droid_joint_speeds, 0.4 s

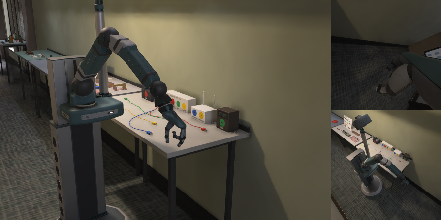R joints -15 35 95 21 -19, 640 159 135, -5 -22 -97, 85 50 -16, 23, tips 15 20 124, 15 73 126, 6 44 74. Torso joints 659. Base. Camera 1707 -644 683, -78 56 -29, 58 81 0

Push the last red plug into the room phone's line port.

[0.00, 0.00, 0.00, 0.00, 0.00, 0.76, 0.000, 0.000, 0.000, 0.000, 0.000, 0.000, 0.000, 0.000, 0.000, 0.000, 0.000, 0.000, 0.260]
